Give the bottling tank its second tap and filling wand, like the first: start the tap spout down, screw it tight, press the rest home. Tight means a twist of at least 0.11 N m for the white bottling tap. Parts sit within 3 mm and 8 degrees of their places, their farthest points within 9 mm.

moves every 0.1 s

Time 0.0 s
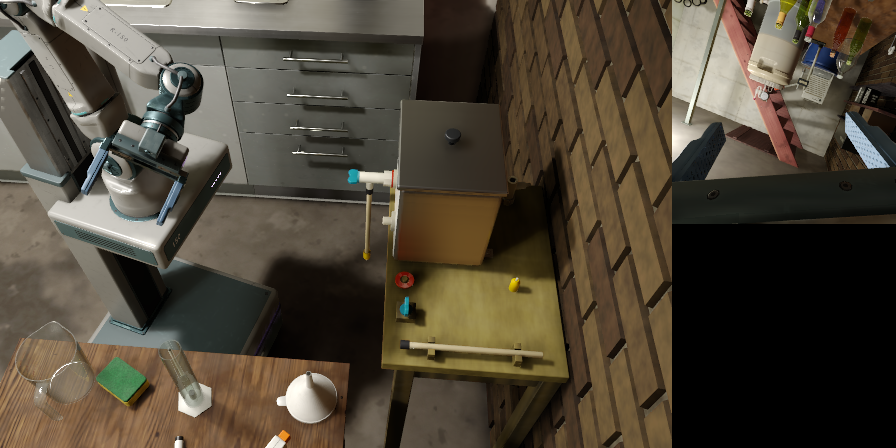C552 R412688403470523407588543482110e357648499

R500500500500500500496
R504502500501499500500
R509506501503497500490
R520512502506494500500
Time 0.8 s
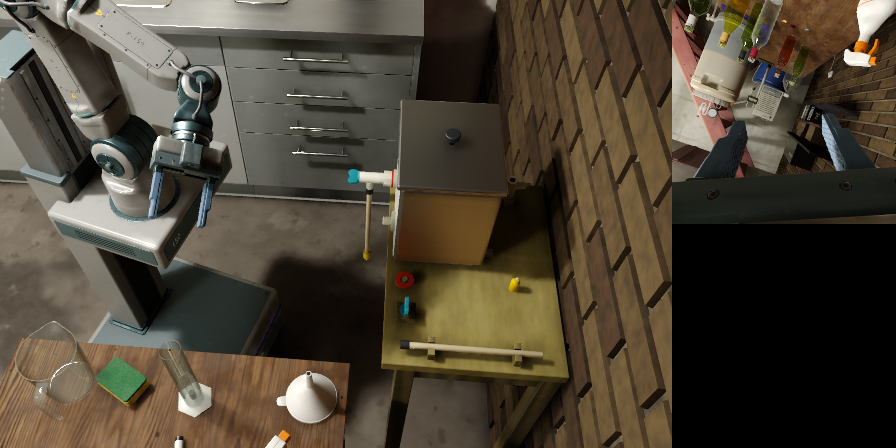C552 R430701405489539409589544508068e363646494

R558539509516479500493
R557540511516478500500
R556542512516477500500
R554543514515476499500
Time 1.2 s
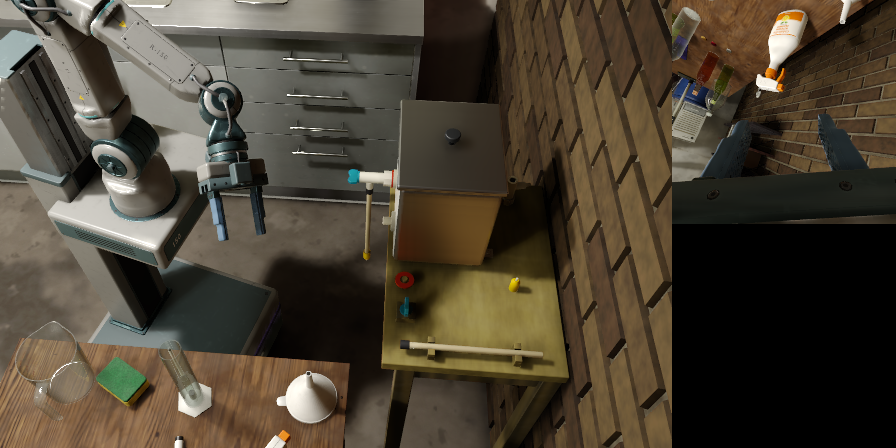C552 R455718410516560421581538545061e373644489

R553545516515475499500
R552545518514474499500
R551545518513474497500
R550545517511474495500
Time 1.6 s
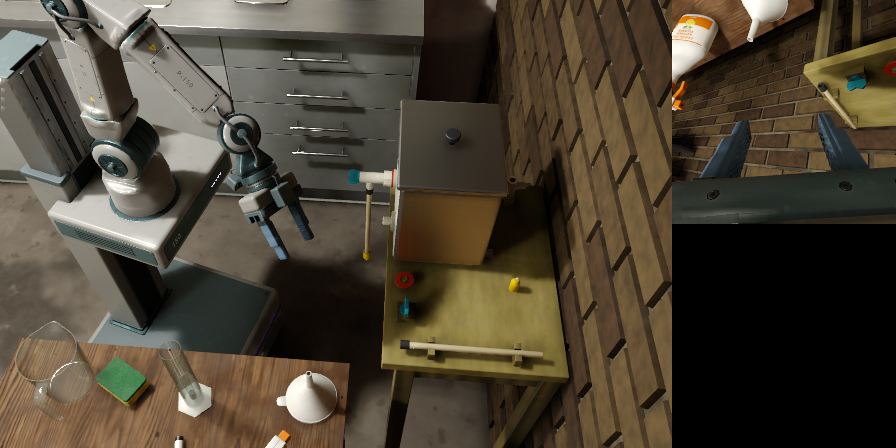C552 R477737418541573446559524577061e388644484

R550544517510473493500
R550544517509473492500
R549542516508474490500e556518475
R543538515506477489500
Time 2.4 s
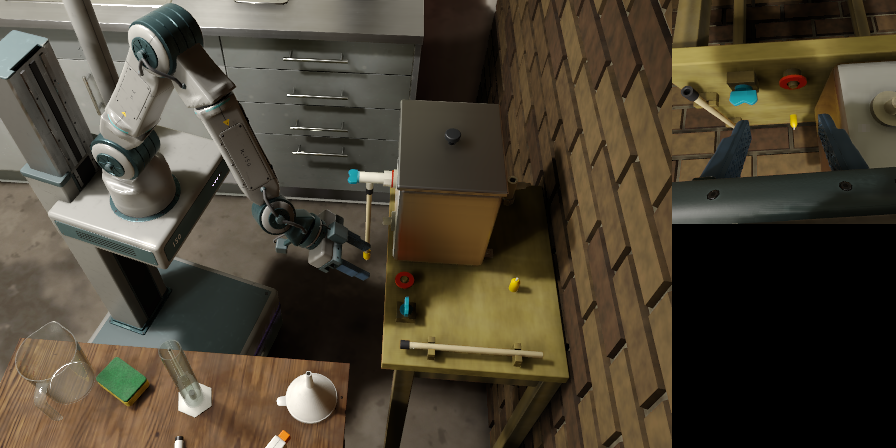C552 R510766429576565496505500600061e426657468

R503503501501498498500
hold
R500500500500500500500
hold
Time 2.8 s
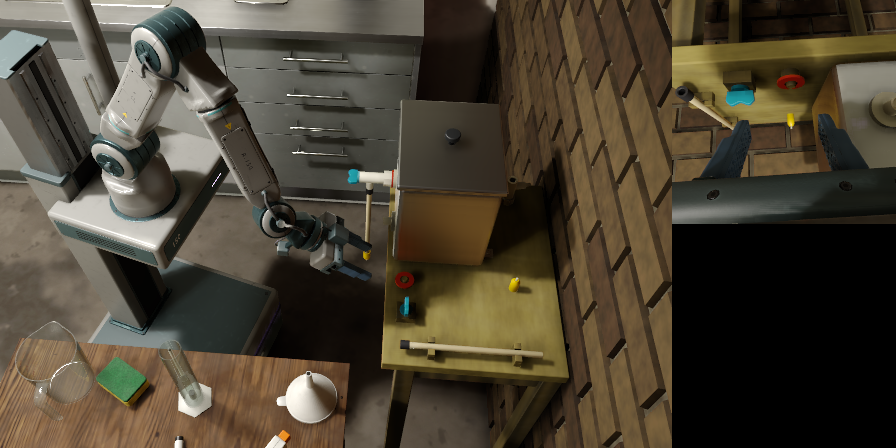C552 R511767430577564497504500600061e427658467

hold
R502502500
R506506500
R513513502
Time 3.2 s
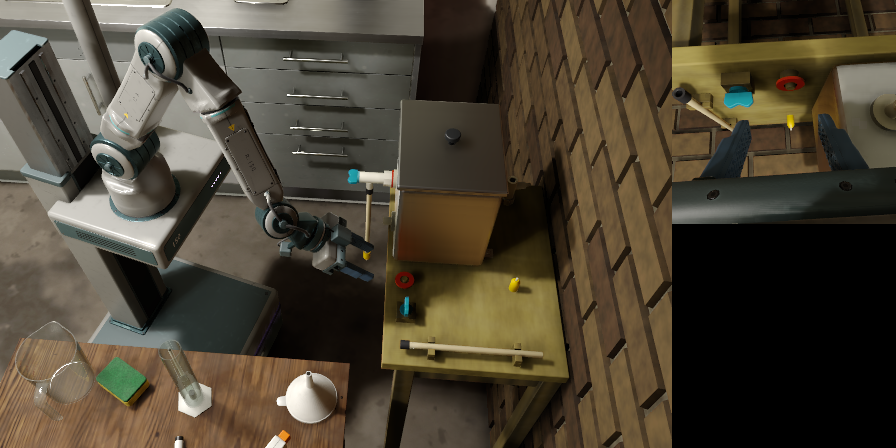C552 R512768430576564497504500600061e428659466

R519519503
R523523504
R525524504
R524523503
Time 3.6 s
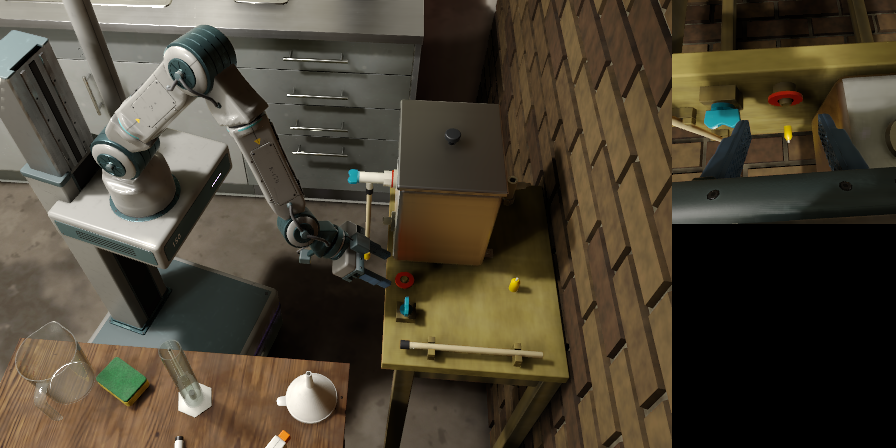C552 R522778431576565497504500600061e439666465

R521520502
R517517501
R514514500
R512511499
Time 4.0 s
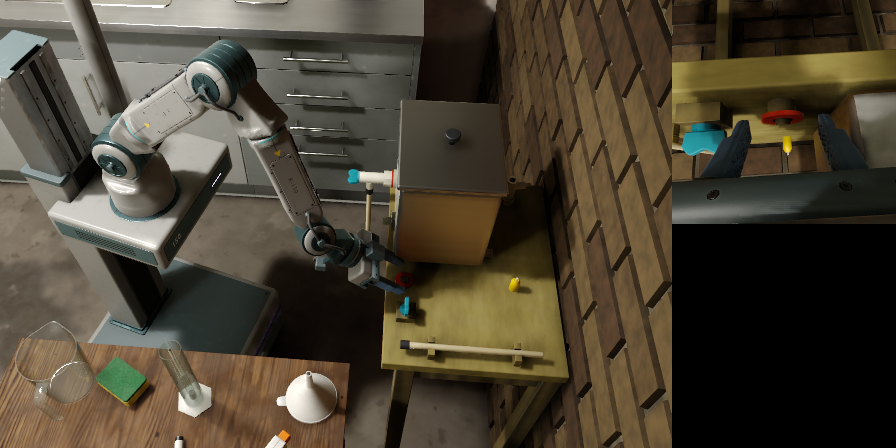C552 R530785432576565497504500600061e447673465

R510509499
R507505500
hold
hold
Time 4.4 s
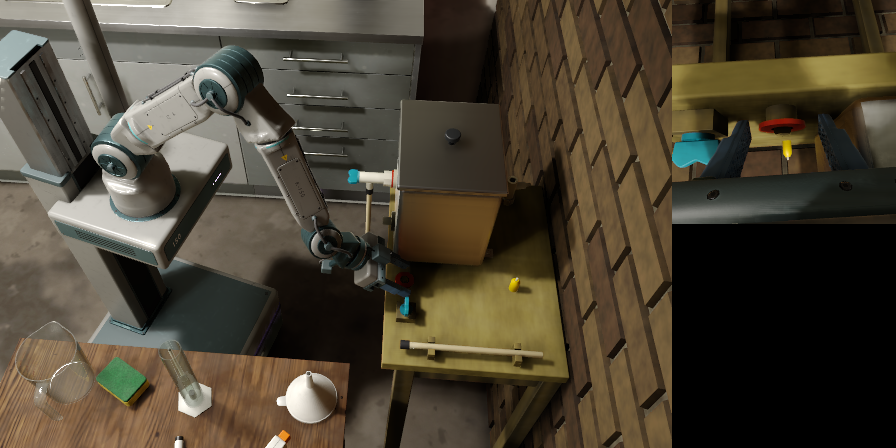C552 R532787432576564497504500600061e449676465

R499500500500500500474
hold
R500500499
hold
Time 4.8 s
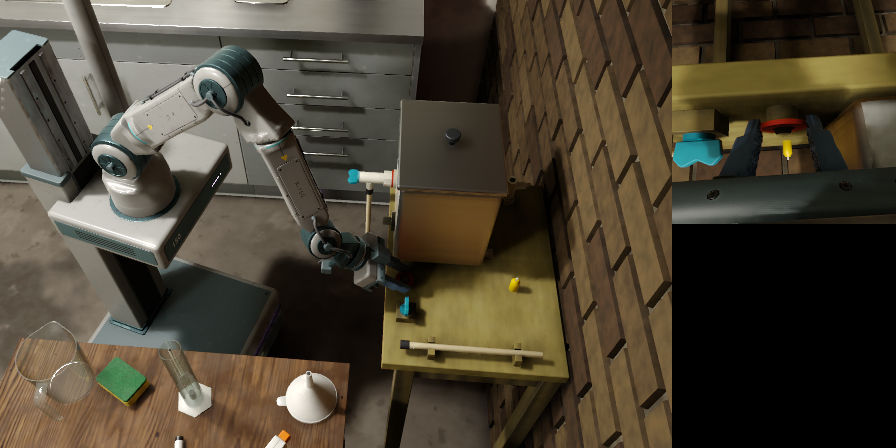C552 R532787432576564497504500600040e449676465

hold
R500500501500500500494
hold
R500500500
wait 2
R500495500
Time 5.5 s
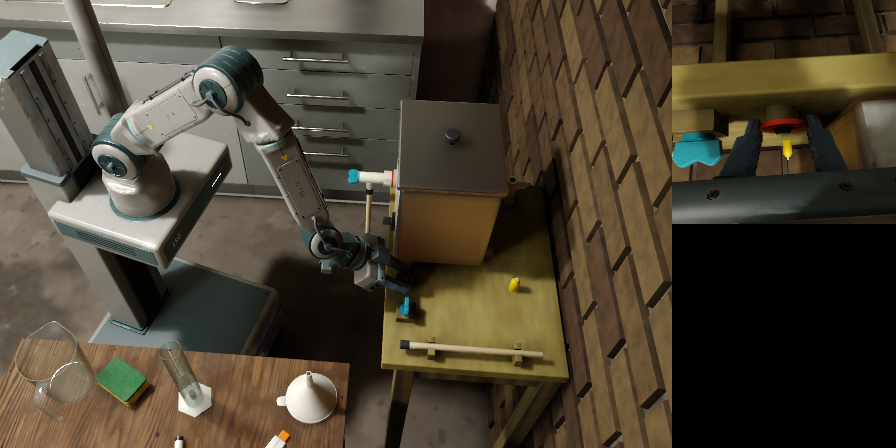C552 R532787432576564497504500600040e449676465

R500489500
R499481500501502500500
R497476500504504500500
R494478500511510499500
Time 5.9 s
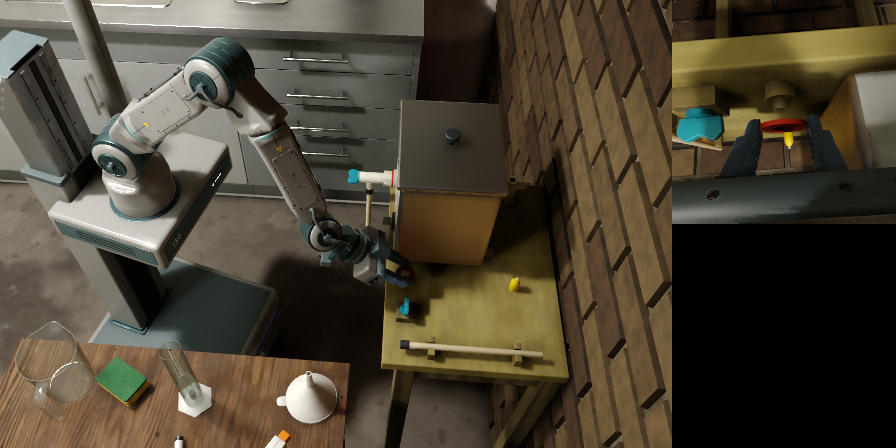C552 R532782432576564496506499600040e445671465

R491486499518518498500
R489493499523522497500
R488495500524523497500
R487495500525523497500
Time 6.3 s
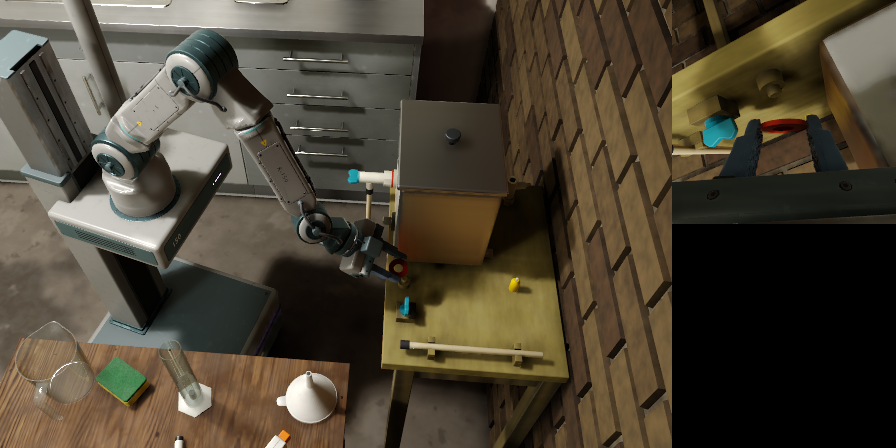C552 R527776431577563493534468588040e439667463

R488495501525523497500
R488496502524523497500e487493494
R487498503524523497500
R487498505524523496500
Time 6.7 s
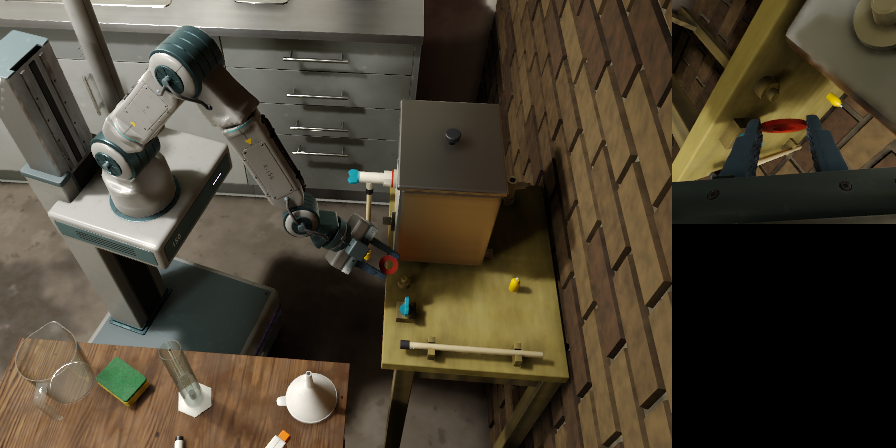C552 R522774432577563489558439554040e433664461

R488498507524523497500
R488500510524523497500
R487501511524524497500
R487501513524524497500
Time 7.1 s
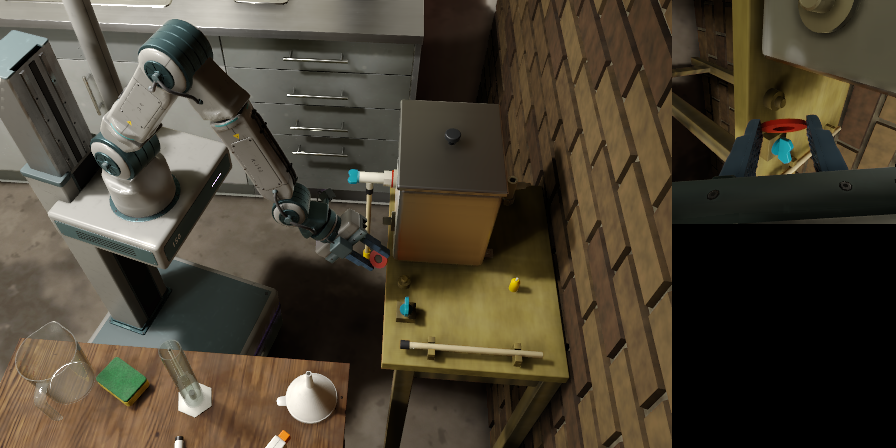C552 R517774435576564486565426514040e430661462

R489501514524523497500
R491501515525523497500
R493501516525523497500
R496501517525523498500
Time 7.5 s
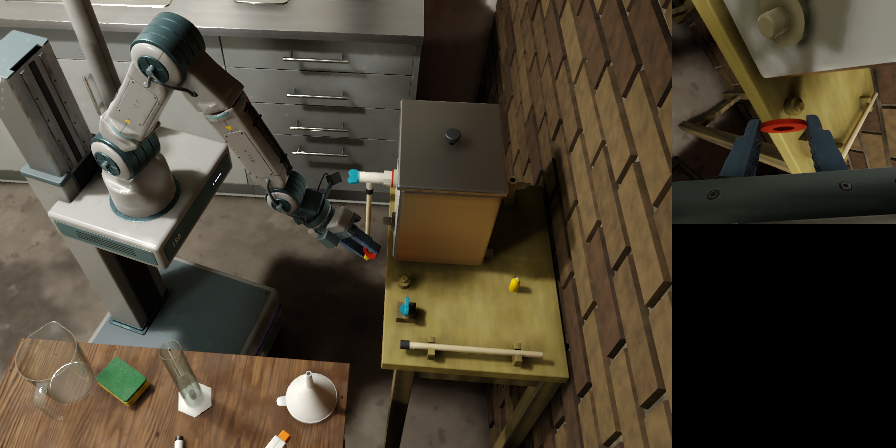C552 R512774442572567483556429458040e427659464

R499500518525522498500
R501500518525522498500
R503500519525522498500
R505499520525522498500
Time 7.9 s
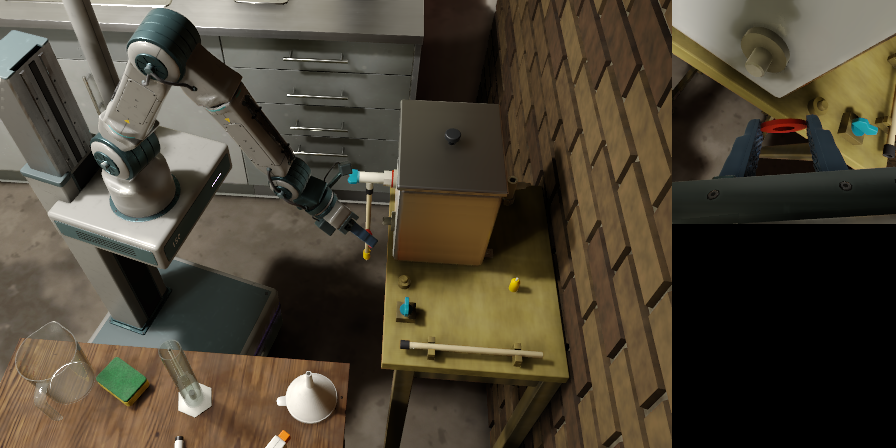C552 R512774450569571485533451420040e426658464

R505499520525522499500
R505499519524522499500
R505499518522521500500
R504500515518517500500
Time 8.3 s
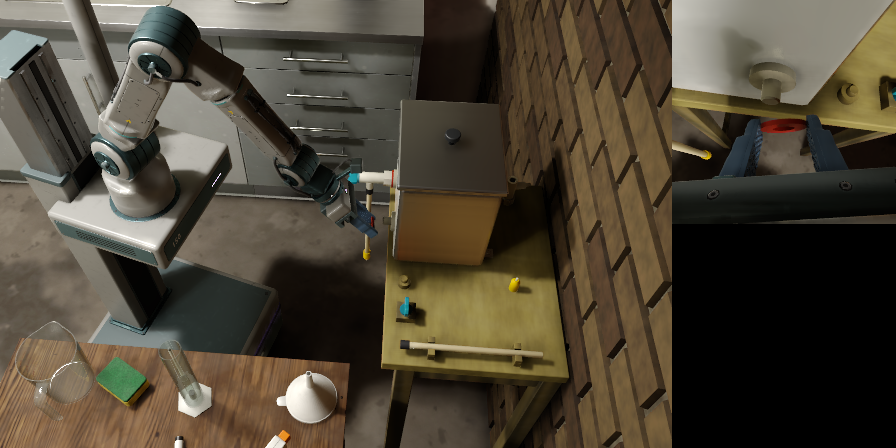C552 R514774458565575488503482402040e426658466

R503500510512512500500
R501500505507506500500
hold
hold
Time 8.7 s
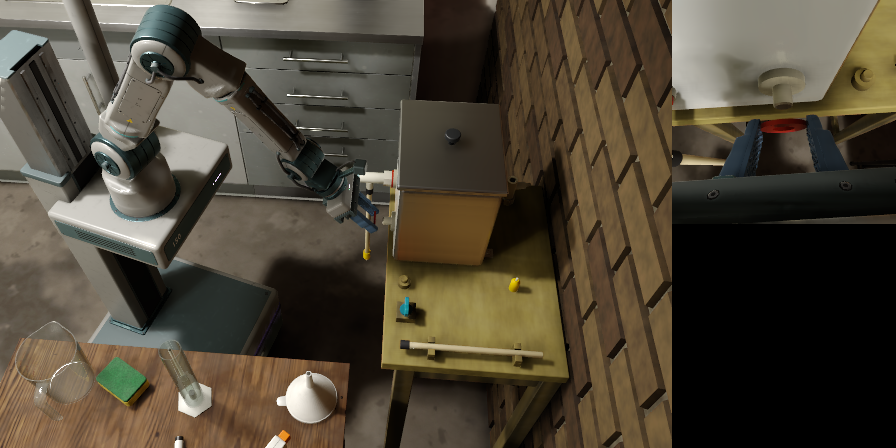C552 R515774461564577490491495401040e426658466

R500500500500500500500
hold
hold
R502499500
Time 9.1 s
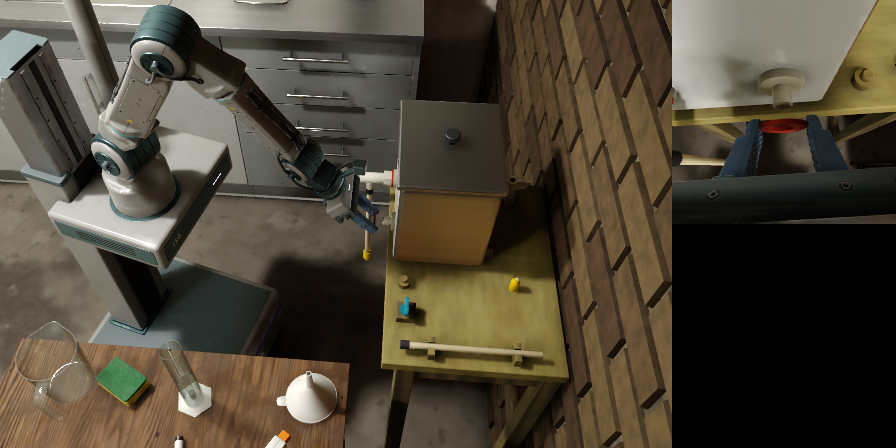C552 R515774461564577490491495401040e426658466

R506499500
R509499499
R510499498500501501500
R509499499
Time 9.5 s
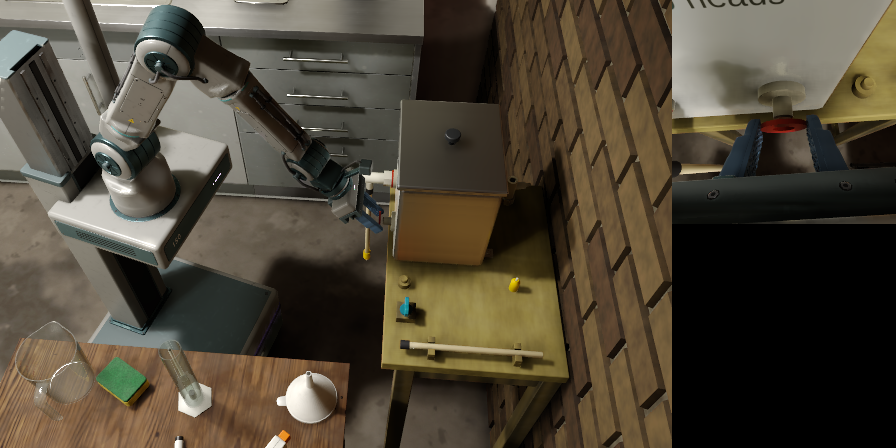C552 R518774461563577490491495401040e428658468

R508499499
R506500498
R506500499
R505499500
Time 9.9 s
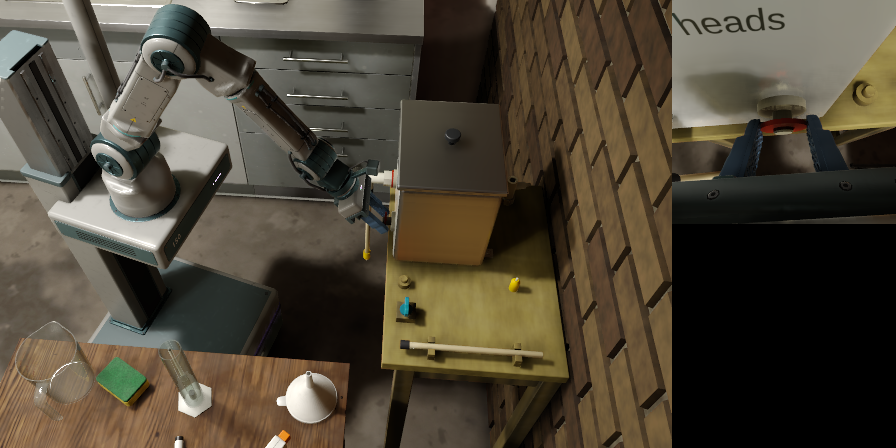C552 R521774461563577490491495401040e430659469

hold
hold
R500500500500500500518
hold
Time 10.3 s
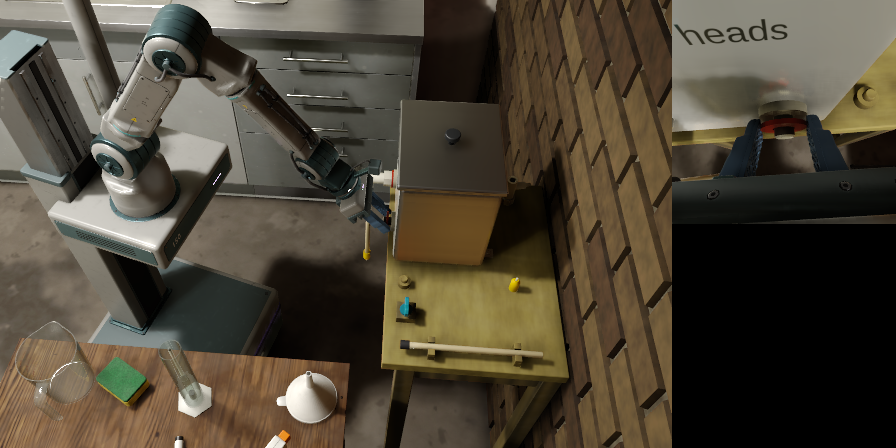C552 R522773461563577490491495401045e430659469

hold
hold
hold
hold
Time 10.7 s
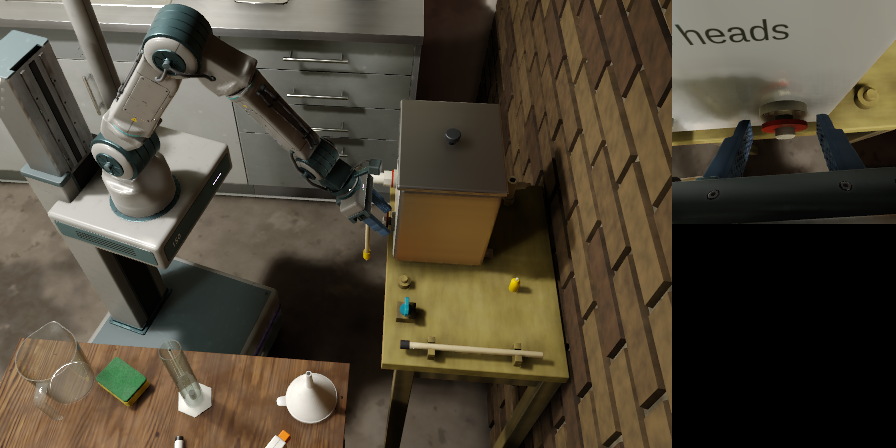C552 R522773461563577490491495401058e430659469

R493498500
R486495502
R479487504
R476479508502499501495
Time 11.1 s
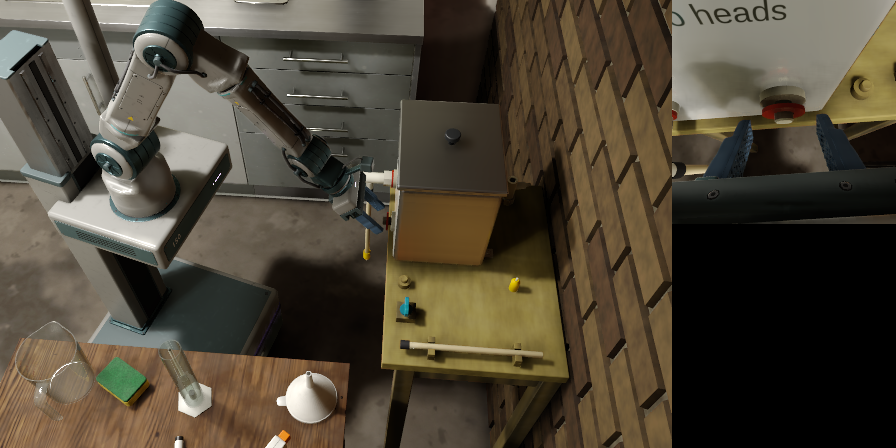C552 R518772461563577490491495401058e425656470

R481464513506497503500
R490451517509496504496
R495444520510495505500
R496442521511495506500
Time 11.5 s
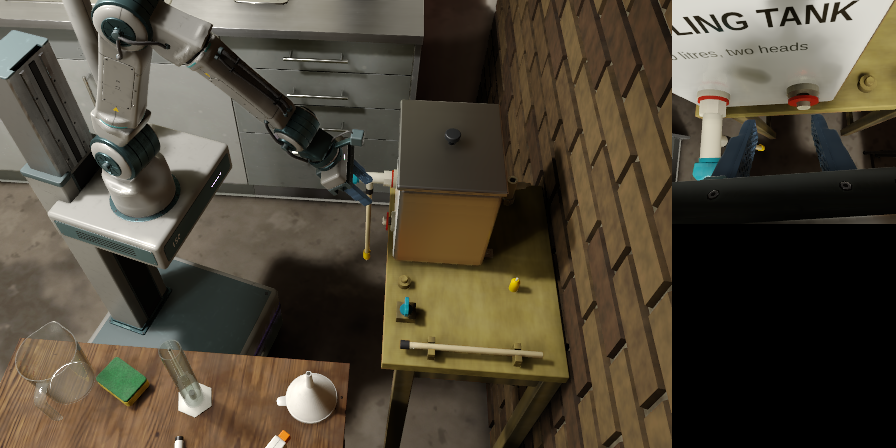C552 R511752468559581502496505400049e409649477

R495441519509497506500
R495441517507499506497
R494441516505501506500
R494442513504502506500
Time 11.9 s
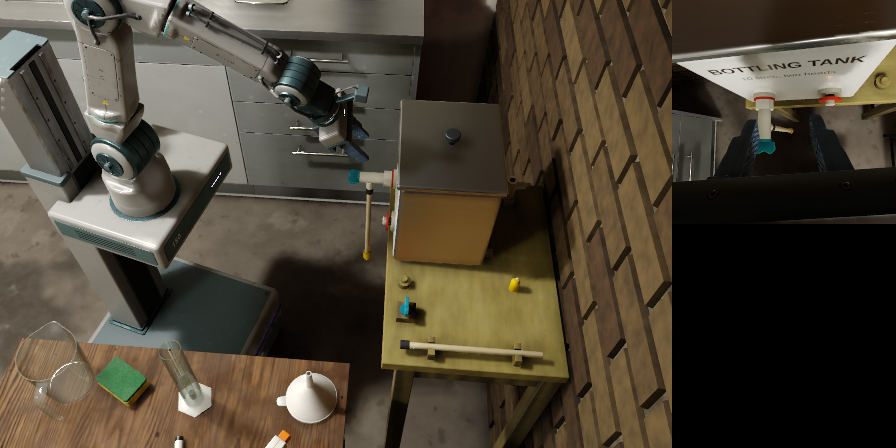C552 R509727476551585512497516401046e398645483

R494448510502502505500
R495457509501502504500
R497470507501502503500
R498480504
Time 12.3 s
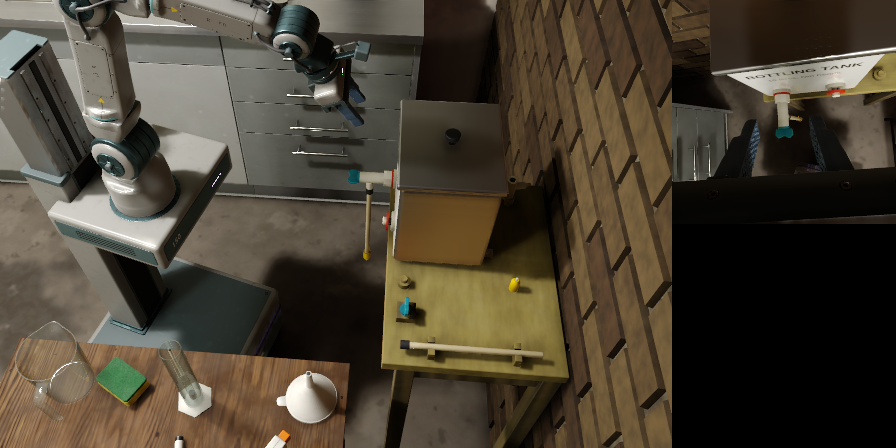C552 R507708479546588512492517402046e393644485

R499491501
R500497500500500500500
hold
hold
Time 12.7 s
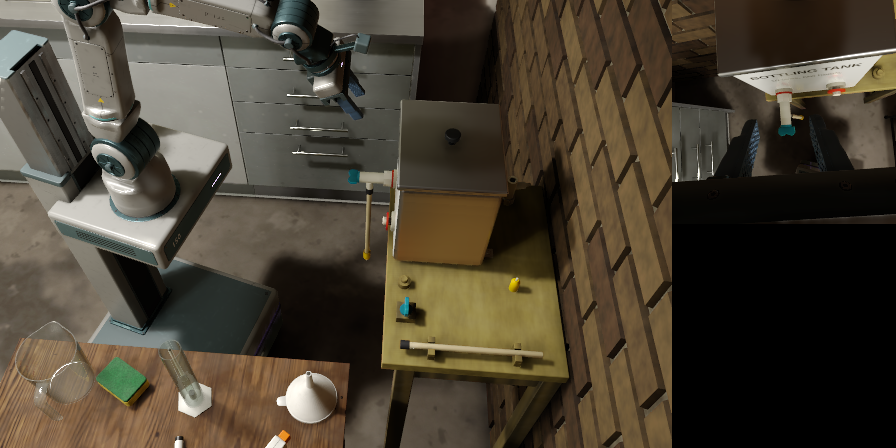C552 R507706480546588512492518402046e393644486

hold
B506500501
B517500504
B530500507
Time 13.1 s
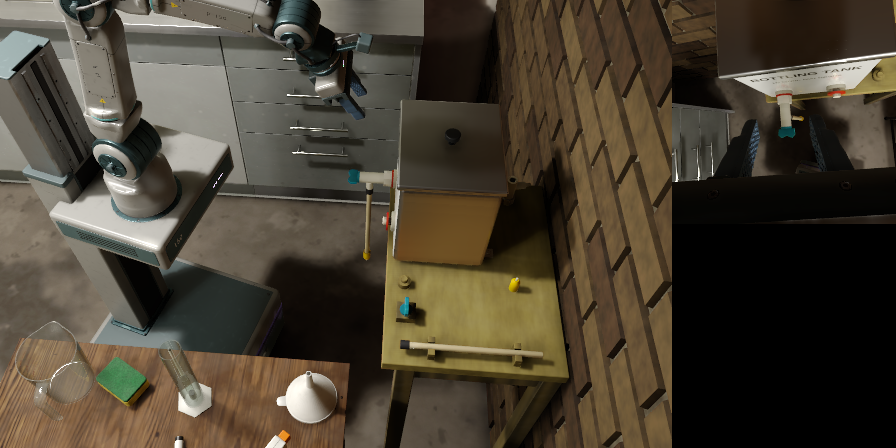C552 R509706479546588512492518402046e395644485

B541500510
R501501500 B551501512
B558501514
B563501513
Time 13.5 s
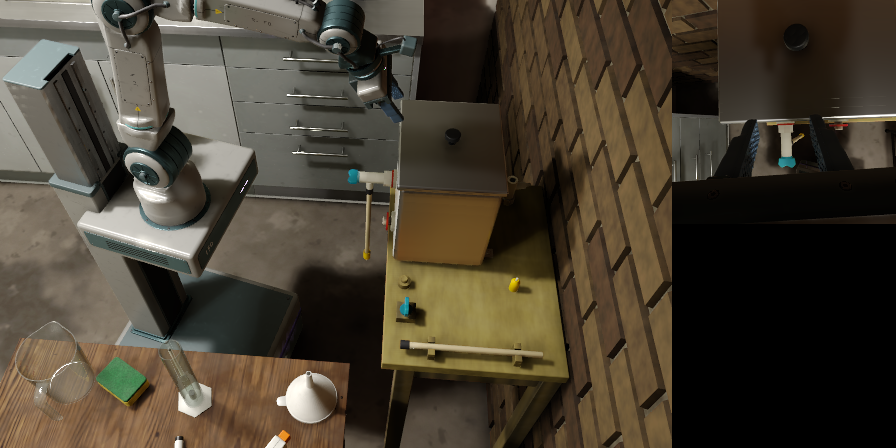C552 R529706477546588514496518402046e415644479

B566501512
B566501514
B564501514
B560501513
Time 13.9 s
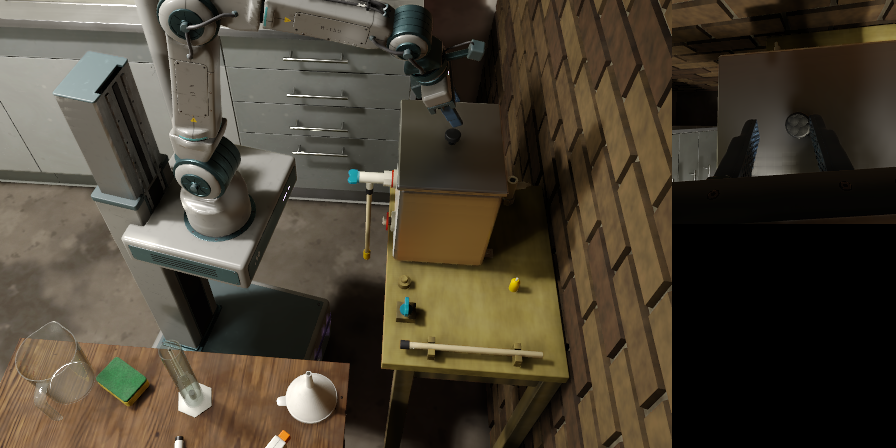C552 R556706475545588515500518402046e442644471

B554501511
B545500509
B534500506
B522500505
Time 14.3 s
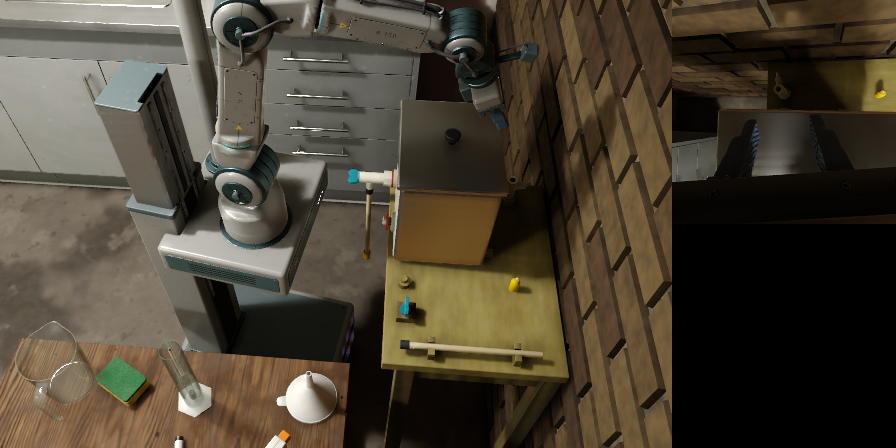C552 R575706473544588517502518402046e461644467

B511500504
hold
hold
hold
